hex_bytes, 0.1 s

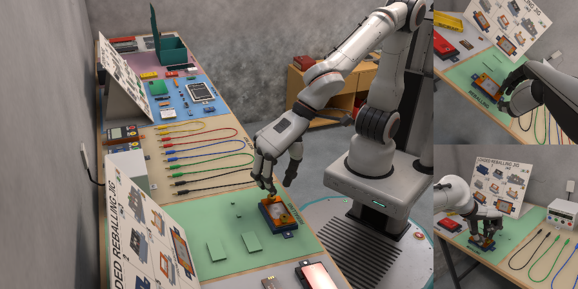R 138 649 838, 0 100 0, -91 0 -42, 28, tips 21 41 177, 34 90 178, 9 90 178, -14 58 94, -31 55 85. Base. Camera 721, -2 53 85, 100 4 0

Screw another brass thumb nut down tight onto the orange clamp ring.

8048148017F68017CDD74800800800800800800800800800800800800800800800800800800
